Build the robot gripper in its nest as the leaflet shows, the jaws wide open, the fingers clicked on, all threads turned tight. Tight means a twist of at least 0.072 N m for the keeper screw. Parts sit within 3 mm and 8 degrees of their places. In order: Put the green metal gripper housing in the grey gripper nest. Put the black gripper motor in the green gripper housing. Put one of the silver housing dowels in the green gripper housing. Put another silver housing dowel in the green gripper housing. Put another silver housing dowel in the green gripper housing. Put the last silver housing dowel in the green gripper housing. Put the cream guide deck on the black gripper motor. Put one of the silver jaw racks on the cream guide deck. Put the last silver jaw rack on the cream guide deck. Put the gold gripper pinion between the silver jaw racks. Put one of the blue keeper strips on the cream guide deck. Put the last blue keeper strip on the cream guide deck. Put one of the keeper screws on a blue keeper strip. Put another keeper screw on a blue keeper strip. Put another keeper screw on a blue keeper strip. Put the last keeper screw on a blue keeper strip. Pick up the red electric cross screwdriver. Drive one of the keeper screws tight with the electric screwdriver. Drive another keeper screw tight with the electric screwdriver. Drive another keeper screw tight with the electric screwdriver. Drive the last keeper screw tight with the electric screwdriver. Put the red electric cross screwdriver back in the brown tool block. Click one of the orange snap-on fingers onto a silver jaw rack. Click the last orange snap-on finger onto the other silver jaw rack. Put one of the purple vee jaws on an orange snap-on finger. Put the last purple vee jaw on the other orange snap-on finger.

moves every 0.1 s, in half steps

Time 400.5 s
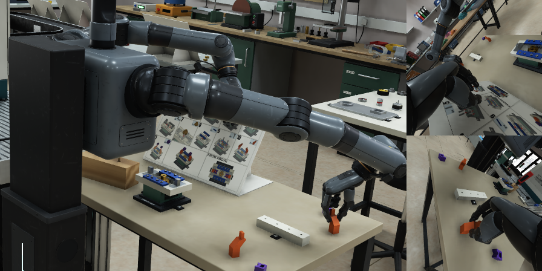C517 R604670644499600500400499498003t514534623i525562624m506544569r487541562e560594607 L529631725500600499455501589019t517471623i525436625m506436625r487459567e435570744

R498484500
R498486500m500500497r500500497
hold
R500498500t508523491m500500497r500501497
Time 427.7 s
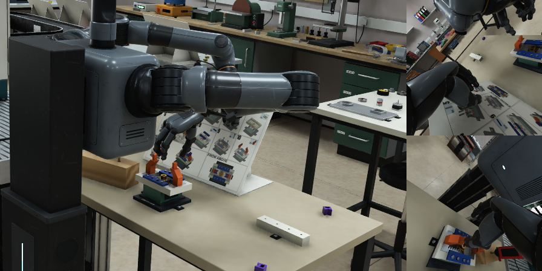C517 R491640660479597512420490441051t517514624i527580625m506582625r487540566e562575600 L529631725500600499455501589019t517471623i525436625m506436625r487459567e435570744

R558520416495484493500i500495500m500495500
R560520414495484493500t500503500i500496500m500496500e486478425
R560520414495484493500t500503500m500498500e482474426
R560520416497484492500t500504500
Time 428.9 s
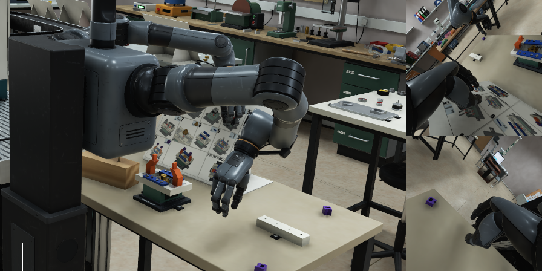C517 R529654606491600502442496418038t517520623i526574625m506574625r487540566e543562555 L529631725500600499455501589019t517471623i525436625m506436625r487459567e435570744

R558528416499484492500
R558532416499484492500
R556536419499486492500
R550538428497488492500
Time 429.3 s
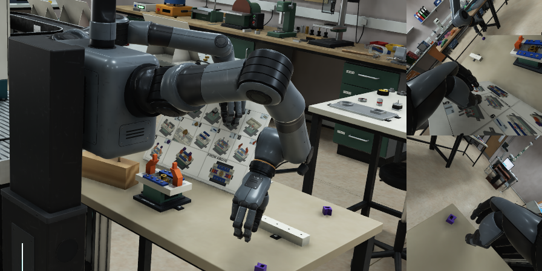C517 R542661588496600501451499413038t517520623i526574625m506574625r487540566e535558549 L529631725500600499455501589019t517471623i525436625m506436625r487459567e435570744

R542540441497490494500
R528534462499494496500
R513526481499496496500
R503514493
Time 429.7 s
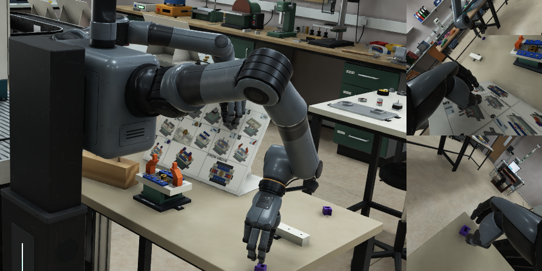C517 R548668579498600500456499410038t517520623i526574625m506574625r487540566e535558549 L529631725500600499455501589019t517471623i525436625m506436625r487459567e435570744

R500504498
hold
hold
R500508502
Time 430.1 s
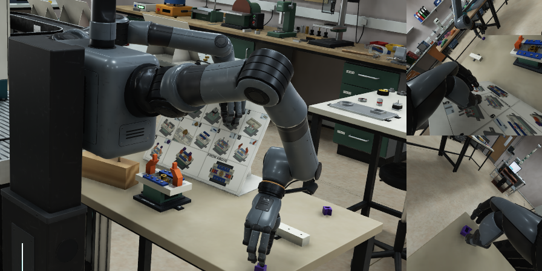C517 R548669579500600500456500410038t517520623i526574625m506574625r487540566e535559549 L529631725500600499455501589019t517471623i525436625m506436625r487459567e435570744

R500518502
R500528500
R500534500
R498528500
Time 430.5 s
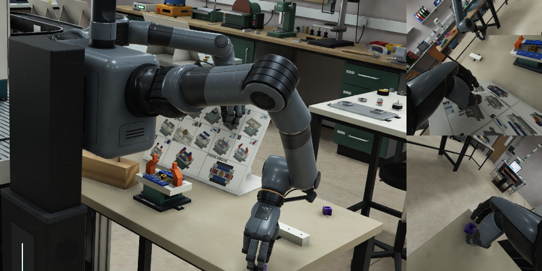C517 R548676579499600500456499410038t517520623i526574625m506574625r487540566e539561551 L529631725500600499455501589019t517471623i525436625m506436625r487459567e435570744

R498518500
R500510500
R500506500
hold
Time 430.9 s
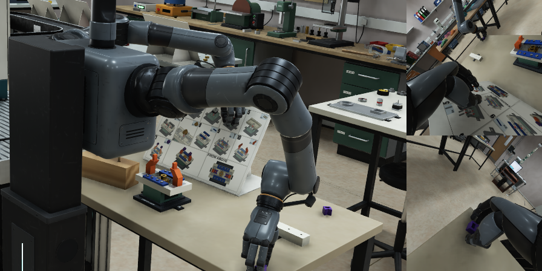C517 R548678579499600500456499410038t517520623i526574625m506574625r487540566e541563552 L529631725500600499455501589019t517471623i525436625m506436625r487459567e435570744

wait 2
Rt500505500i500495500m500495500
hold
Rm500495500
Rt500503500i500495500m500495500
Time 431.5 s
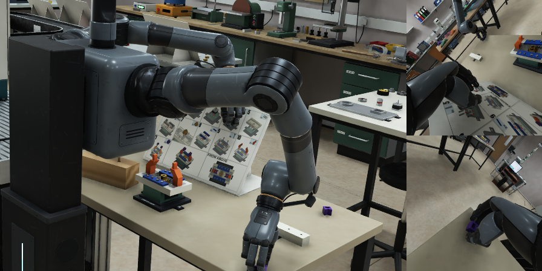C517 R548678579500600500456500410029t517524623i526570625m506569625r487540566e541563552 L529631725500600499455501589019t517471623i525436625m506436625r487459567e435570744

Rt500503500i500495500m500495500
Rt500503500i500495500m500495500
Rt500503500i500495500m500495500
Rt500503500i500495500m500495500
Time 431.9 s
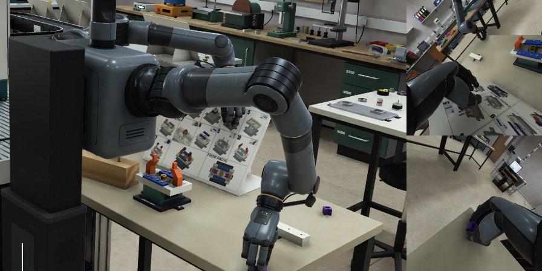C517 R548678579500600500456500410021t517527623i525564625m506563625r487540566e541563552 L529631725500600499455501589019t517471623i525436625m506436625r487459567e435570744

Rt500499500i500495500m500499500
Rt500502499i500499499m500499499
Rt501507498i500499499m500498498r500500499
Rt501512498i500498499m500495498r500500497
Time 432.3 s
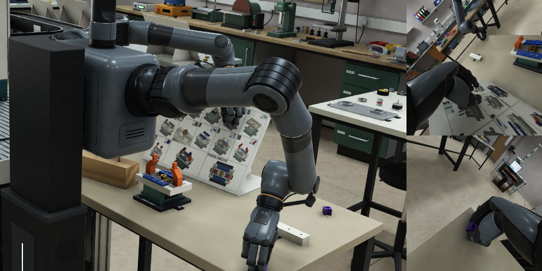C517 R548678579500600500456500410020t517526623i525563624m506562624r487540566e541563552 L529631725500600499455501589019t517471623i525436625m506436625r487459567e435570744

R500498500t501511498i500496499
R500494500r500500497
R500488500i500494498m500494498r500500497
R498484500
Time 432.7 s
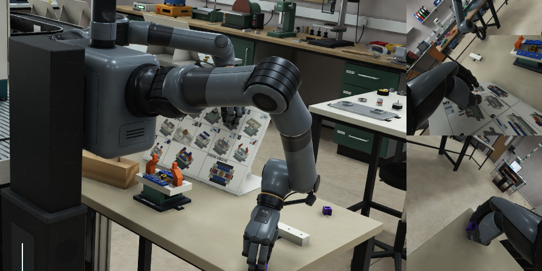C517 R548676579500600500456500410018t517528623i525563625m506562625r487540562e540562552 L529631725500600499455501589019t517471623i525436625m506436625r487459567e435570744

R498486500r500500497
hold
Rr500501497
hold
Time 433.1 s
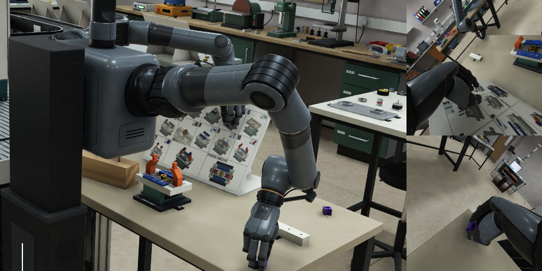C517 R548675579500600500456500410018t517528623i525563624m506562625r487541559e539561551 L529631725500600499455501589019t517471623i525436625m506436625r487459567e435570744

hold
R495492507i500495499r500501498
R487484519
R475476539502502500500
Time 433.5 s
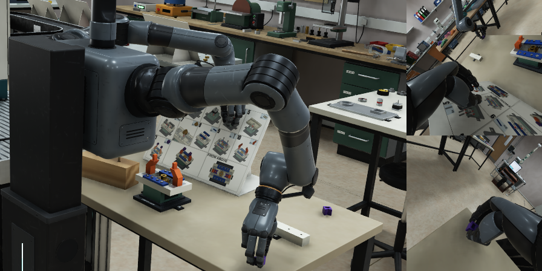C517 R546673582500600500456500410018t517528623i525563625m506562625r487542557e539561551 L529631725500600499455501589019t517471623i525436625m506436625r487459567e435570744

R464470557500504500500
R454466571500506500500
R448464581500506500500
R446464583500508502500
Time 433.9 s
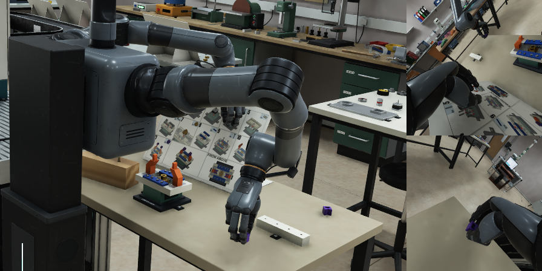C517 R536665598500600500452500412018t517528623i525563625m506562625r486542556e542563554 L529631725500600499455501589019t517471623i525436625m506436625r487459567e435570744

R446466585500508502500e540514543
R446466585502506500500e542514553
R446466585502506500500e541520560
R444468583500508502500e541524568
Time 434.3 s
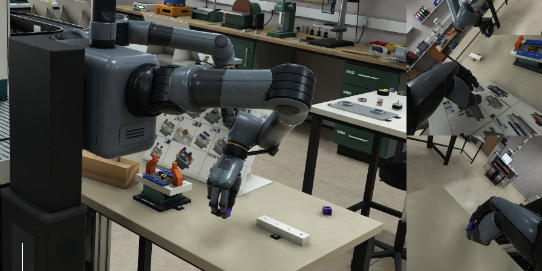C517 R524657616500600500448500415018t517528623i525563625m506562625r486542556e551567565 L529631725500600499455501589019t517471623i525436625m506436625r487459567e435570744

R444466585500508500500
R444466585502506500500
R444466585502506502500
R444466585502508502500
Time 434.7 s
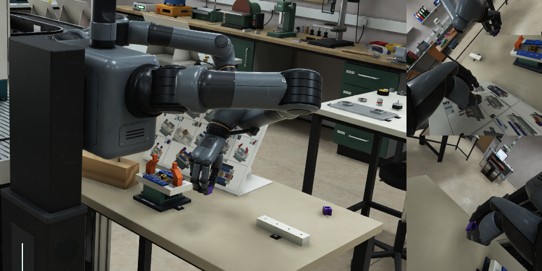C517 R513650634501600500444500417018t517528623i525563625m506562625r487542556e559572583 L529631725500600499455501589019t517471623i525436625m506436625r487459567e435570744

R444468585502508500500
R444468585502506500500
R445468587500506502500
R445470587500508502500e494502601
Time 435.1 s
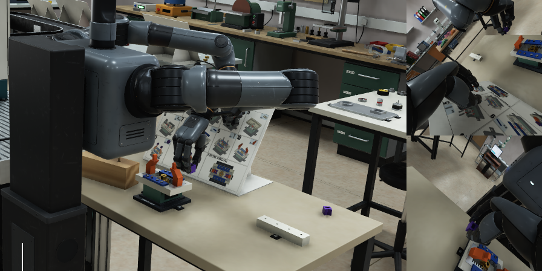C517 R501643652501600499440500420018t517528623i525563625m506562625r487542556e562575605 L529631725500600499455501589019t517471623i525436625m506436625r487459567e435570744

R448472583502508502500
R454478571504506499500
R462486558502504500500
R476502537
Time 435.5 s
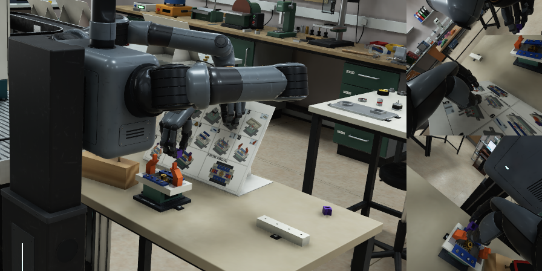C517 R492639665502600499437501423018t517528623i525563625m506562625r486542556e558575623 L529631725500600499455501589019t517471623i525436625m506436625r487459567e435570744

R489516520502502502500
R497522507
R500520502
R500512500
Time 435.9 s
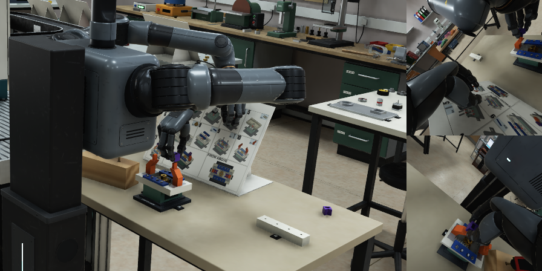C517 R491643668501600500436501423018t517528623i525563625m506562625r486542556e558577626 L529631725500600499455501589019t517471623i525436625m506436625r487459567e435570744

hold
hold
hold
R500502500498498498500
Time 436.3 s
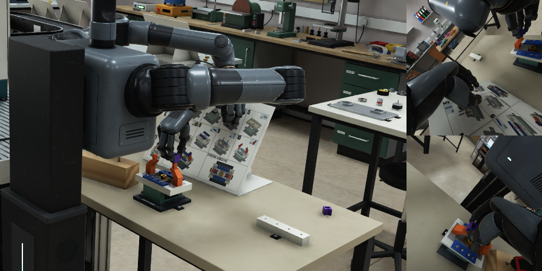C517 R491643668501600500436501423018t517528623i525563625m506562625r487542556e558578626 L529631725500600499455501589019t517471623i525436625m506436625r487459567e435570744

Rt500510497m500495498r500501500
R500504500498498498500
R500504500
R500506500
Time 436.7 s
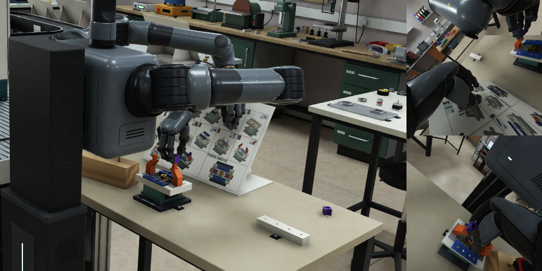C517 R491644668502600499437500422018t517528623i525563625m506562625r486543556e557578627 L529631725500600499455501589019t517471623i525436625m506436625r487459567e435570744

hold
R500504500
R500504500
R500504500
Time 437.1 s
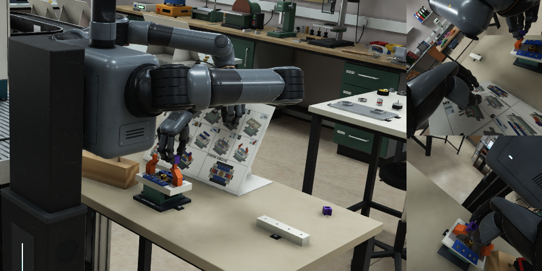C517 R491645668502600499437500422018t517528623i525562625m506562624r486543556e557578627 L529631725500600499455501589019t517471623i525436625m506436625r487459567e435570744

hold
hold
hold
R500506500
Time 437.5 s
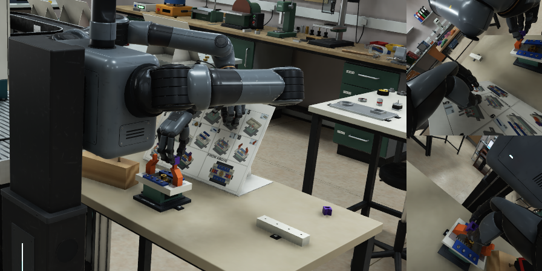C517 R491645668502600499437500422018t517528623i525562625m506562624r486543556e557578627 L529631725500600499455501589019t517471623i525436625m506436625r487459567e435570744

R500512500
R500514500
R500514500
R500510500
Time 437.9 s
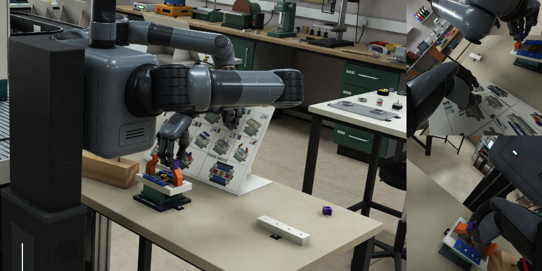C517 R491648668502600499437500422018t517528623i525562625m506562624r486543556e557580628 L529631725500600499455501589019t517471623i525436625m506436625r487459567e435570744

R500506500
hold
R500502500
R500502500
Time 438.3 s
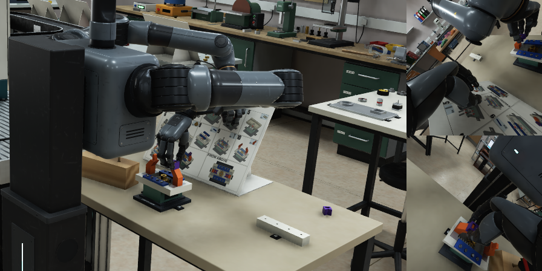C517 R491649668502600499437500422018t517528623i525562625m506562624r486543556e557580628 L529631725500600499455501589019t517471623i525436625m506436625r487459567e435570744

hold
hold
Rt500505499i500498499m500498499
Rt500501500i500499500m500499500
Rt500499500i500501500m500501500
